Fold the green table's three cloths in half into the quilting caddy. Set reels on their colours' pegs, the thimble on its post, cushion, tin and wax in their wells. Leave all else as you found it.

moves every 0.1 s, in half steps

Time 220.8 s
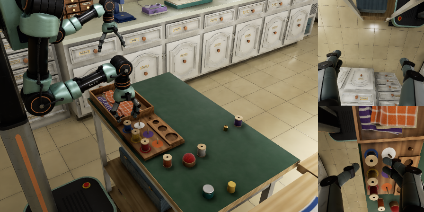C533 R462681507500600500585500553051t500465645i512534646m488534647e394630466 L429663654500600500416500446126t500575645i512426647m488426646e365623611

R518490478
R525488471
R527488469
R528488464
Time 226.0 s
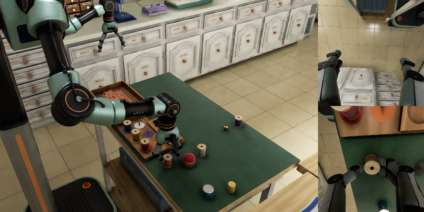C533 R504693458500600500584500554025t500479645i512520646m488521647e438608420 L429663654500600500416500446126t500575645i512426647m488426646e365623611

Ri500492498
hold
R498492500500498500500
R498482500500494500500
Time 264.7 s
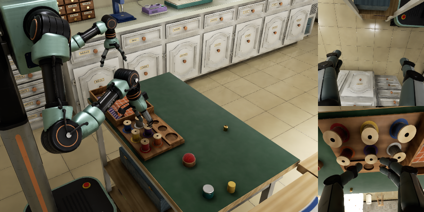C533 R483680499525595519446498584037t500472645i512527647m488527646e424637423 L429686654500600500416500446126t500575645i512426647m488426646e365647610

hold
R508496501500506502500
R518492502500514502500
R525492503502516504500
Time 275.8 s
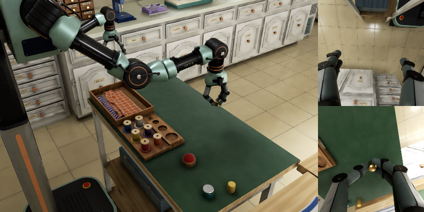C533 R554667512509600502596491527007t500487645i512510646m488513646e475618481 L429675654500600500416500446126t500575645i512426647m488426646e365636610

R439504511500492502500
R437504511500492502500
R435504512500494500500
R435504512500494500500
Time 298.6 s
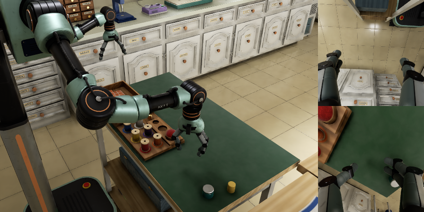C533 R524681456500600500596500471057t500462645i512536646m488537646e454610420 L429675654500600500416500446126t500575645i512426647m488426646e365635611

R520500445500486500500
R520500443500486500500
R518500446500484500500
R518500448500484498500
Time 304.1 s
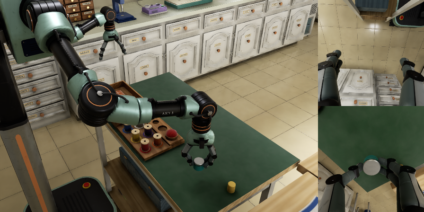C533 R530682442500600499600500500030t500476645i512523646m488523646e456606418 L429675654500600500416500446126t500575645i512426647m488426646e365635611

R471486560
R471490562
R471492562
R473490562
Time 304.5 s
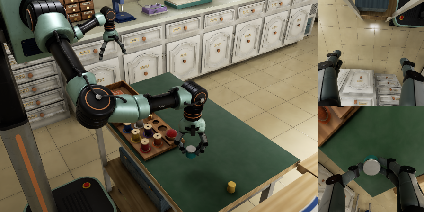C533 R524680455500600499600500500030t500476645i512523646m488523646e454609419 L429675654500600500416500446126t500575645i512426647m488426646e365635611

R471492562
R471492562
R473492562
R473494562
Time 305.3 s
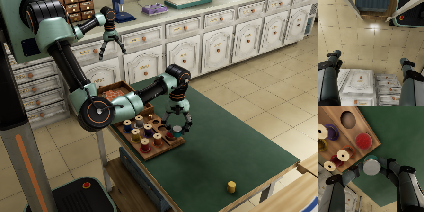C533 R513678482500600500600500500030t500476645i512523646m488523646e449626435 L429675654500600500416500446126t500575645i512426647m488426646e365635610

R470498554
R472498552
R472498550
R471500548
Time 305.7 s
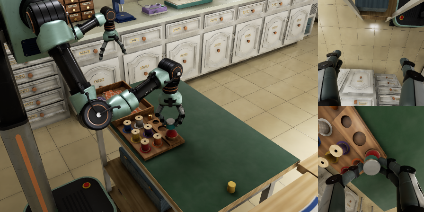C533 R507678494500600500600500500030t500476645i512523646m488523646e445634446 L429675654500600500416500446126t500575645i512426647m488426646e365635610

R473504543
R474506539
R476508535
R479512529
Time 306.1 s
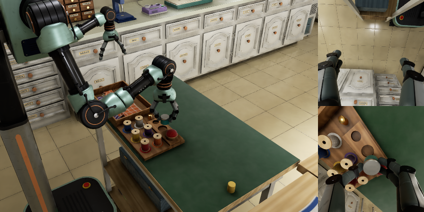C533 R502679503500600500600500500030t500476645i512523646m488523646e439640457 L429675654500600500416500446126t500575645i512426647m488426646e365635611

R484518520
R486522516
R491514509
hold
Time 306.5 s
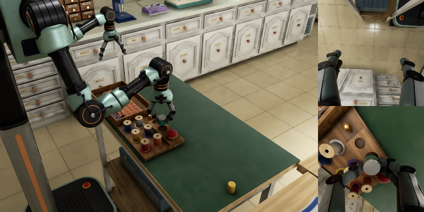C533 R499683507500600500600500500030t500476645i512523646m488523646e435642462 L429675654500600500416500446126t500575645i512426647m488426646e365635610

hold
hold
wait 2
R500498496
hold
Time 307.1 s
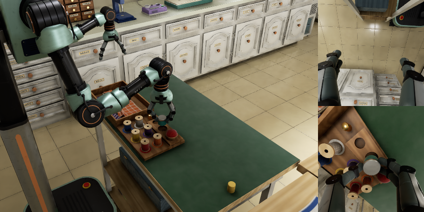C533 R499684506500600500600500500030t500476645i512523646m488523646e436642462 L429675654500600500416500446126t500575645i512426647m488426646e365635611

hold
hold
R498500500
R498502500
R500504498
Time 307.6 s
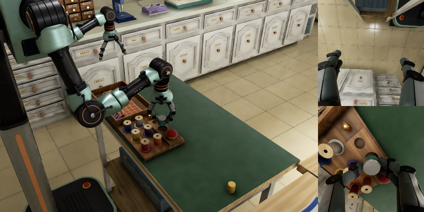C533 R499684507500600500600500500030t500476645i512523646m488523646e435642462 L429675654500600500416500446126t500575645i512426647m488426646e365635611

R500508498
R500508498
R498508498
R498510498
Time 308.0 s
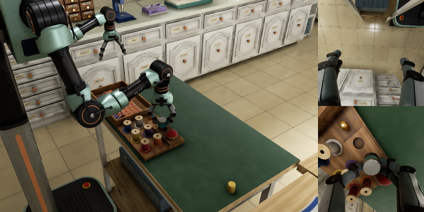C533 R499686506500600500600500500030t500476645i512523646m488523646e435642462 L429675654500600500416500446126t500575645i512426647m488426646e365635611

R498510498
R498510498
R498510498
R500510500
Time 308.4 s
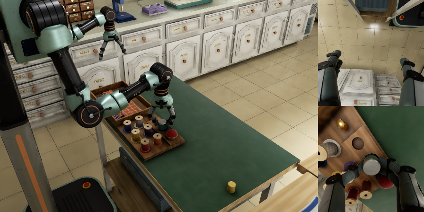C533 R499689506500600500600500500030t500476645i512523646m488523646e434642462 L429675654500600500416500446126t500575645i512426647m488426646e365635611

R500508500
R498508498
R498508498
R498508500
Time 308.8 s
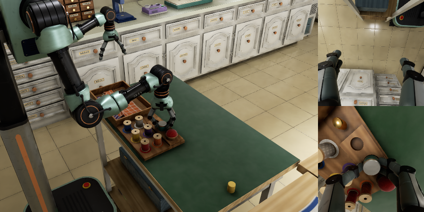C533 R499691506500600499600500500030t500476645i512523646m488523646e434642462 L429675654500600500416500446126t500575645i512426647m488426646e365635611

R498506500
R498504498
R498502498
hold
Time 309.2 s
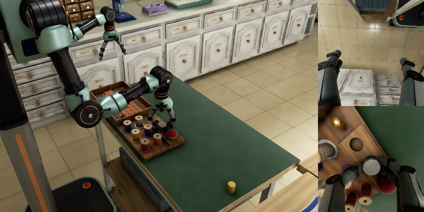C533 R499692506500600500600500500030t500476645i512523646m488523646e433642462 L429675654500600500416500446126t500575645i512426647m488426646e365635611

hold
Rt500510497i500491497
Rt500505499i500496499m500496499
Rt500499500i500501500m500501500
Rt500498500i500502500m500502500
Rt500497500i500503500m500503500
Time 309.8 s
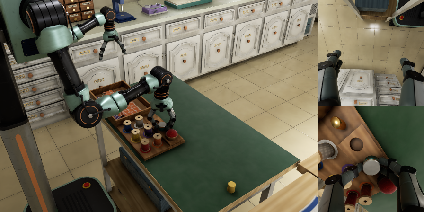C533 R499692506500600500600500500034t500474646i512525647m488525646e433642462 L429675654500600500416500446126t500575645i512426647m488426646e365635611

Rt500497500i500504500m500504500
Rt500496500i500505500m500505500
hold
Ri500502500
Rt500499500
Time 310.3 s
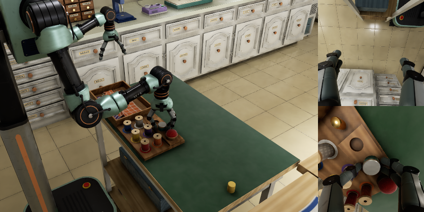C533 R499692506500600500600500500043t500469646i512530647m488530647e433642462 L429675654500600500416500446126t500575645i512426647m488426646e365635611

hold
R500490500
R500480498
R498468498
R498462498
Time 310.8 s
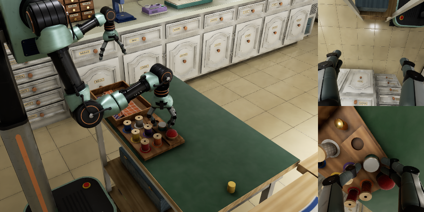C533 R499689506500600500600500500043t500469646i512530647m488530647e434642462 L429675654500600500416500446126t500575645i512426647m488426646e365635611

R500464498
R500468498
R498478500
R498490500
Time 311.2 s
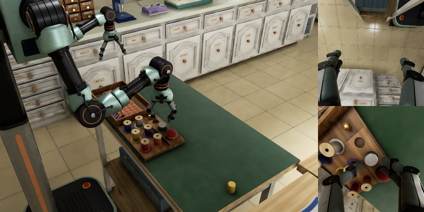C533 R499682506500600500600500500043t500469646i512530647m488530647e436642461 L429675654500600500416500446126t500575645i512426647m488426646e365635611

hold
hold
R500498496t500499500i500501500m500501500
R507492487502502500500
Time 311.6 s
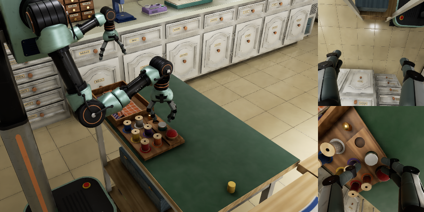C533 R500682506500600500600500499044t500469646i512530647m488530647e436642461 L429675654500600500416500446126t500575645i512426647m488426646e365635611

R515488476
R522486465500504498500t500499500
R526486461500506498500
R528486461
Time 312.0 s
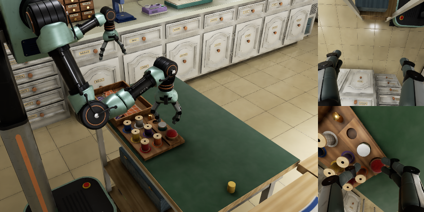C533 R505679499501600500600499496045t500468646i512531647m488531647e441638453 L429675654500600500416500446126t500575645i512426647m488426646e365635611

R529488456500504500500
R533494452500506498500
R532498450500508498500
R534498448500506498500
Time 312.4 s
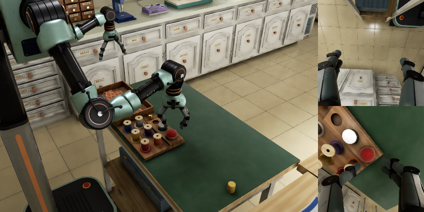C533 R512678488502600500600498492045t500468646i512531647m488531647e447632443 L429675654500600500416500446126t500575645i512426647m488426646e365635611

R538498445500506498500
R538498443500506498500
R539498441500508498500
R539498441500508498500
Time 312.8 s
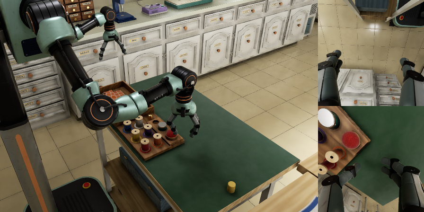C533 R521678476502600499599497486045t500468646i512531647m488531647e452624434 L429675654500600500416500446126t500575645i512426647m488426646e365635611

R543496441500506496500
R543496439500506496500
R543498439500508498500
R543498439500508498500
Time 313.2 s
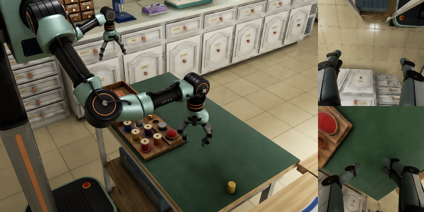C533 R531678462504600499598496481045t500468646i512531647m488531647e456617429 L429675654500600500416500446126t500575645i512426647m488426646e365635611

R541498441500506496500
R539498441500506496500
R539498441500508498500
R540498443500508498500
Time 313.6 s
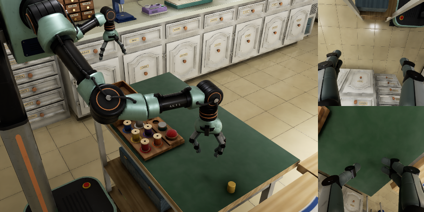C533 R541678449505600499597495476045t500468646i512531647m488531647e460613428 L429675654500600500416500446126t500575645i512426647m488426646e365635611

R538500447500506496500
R536502447498506496500
R532502450498506498500
R531502454500506498500
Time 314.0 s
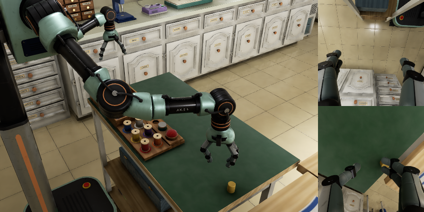C533 R549679438506600499596493471045t500468646i512531647m488531647e466611432 L429675654500600500416500446126t500575645i512426647m488426646e365635611

R531502456500506496500
R527502459
R526502463498504498500
R520502467498504498500
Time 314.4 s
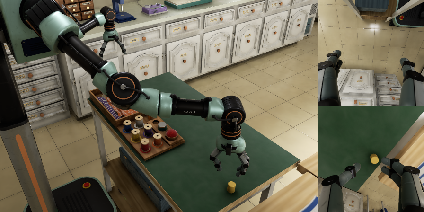C533 R556681429507600498594492468045t500468646i512531647m488531647e472608437 L429675654500600500416500446126t500575645i512426647m488426646e365635610

R517500474500504498500
R508500485
R502498496
hold
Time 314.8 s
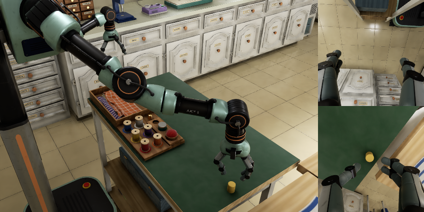C533 R558681426508600498594492467045t500468646i512531647m488531647e476605441 L429675654500600500416500446126t500575645i512426647m488426646e365635610

hold
hold
hold
R496496502
R494494503
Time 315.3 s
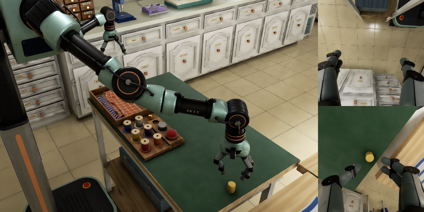C533 R558681426508600498594492467045t500468646i512531647m488531647e476605441 L429675654500600500416500446126t500575645i512426647m488426646e365635611

hold
hold
hold
R496498500 L498500500
R496508500e502510504 L498510500e502510502
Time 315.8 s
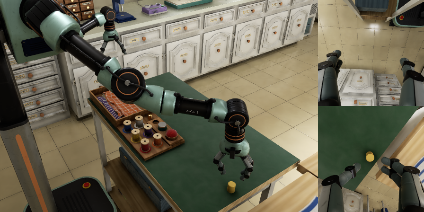C533 R557681426508600498594492467045t500468646i512531647m488531647e476605440 L429675654500600500416500446126t500575645i512426647m488426646e365635610

R496524500e502528504 L498526500e502526502
R498538502e503540506 L496540500e502538502
R498544502e505542507 L498546500e502542500
R498544500e505542507 L498546500e502542500
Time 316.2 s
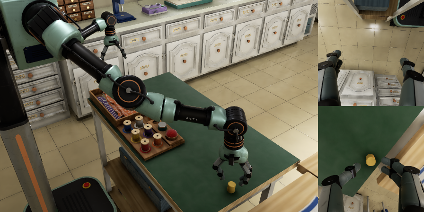C533 R557689426508600498594492467045t500468646i512531647m488531647e476613441 L429683654500600500416500446126t500575645i512426647m488426646e365643610

R496538500e500542502 L498540500e502542502
R496522500e498538496 L496524500e502534504
L496510500
hold
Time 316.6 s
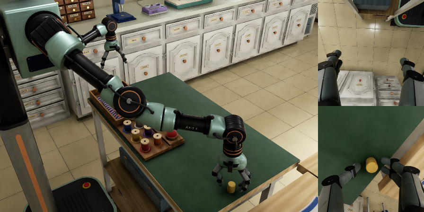C533 R558695426508600498594492467045t500468646i512531647m488531647e476620440 L429689654500600500416500446126t500575645i512426647m488426646e365650611

R496498500
hold
L498500500
Rt500505500i500495500m500495500
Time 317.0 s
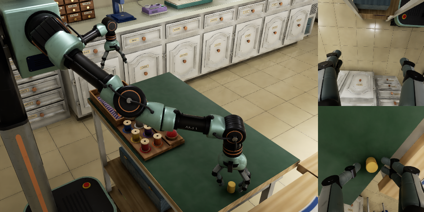C533 R558695426508600498594492467045t500468646i512530647m488531647e476620440 L429689654500600500416500446126t500575645i512426647m488426646e365650611

hold
R496496502t500505500i500495500m500495500
Rt500505500i500495500m500495500
R498498500t500505500i500495500m500495500
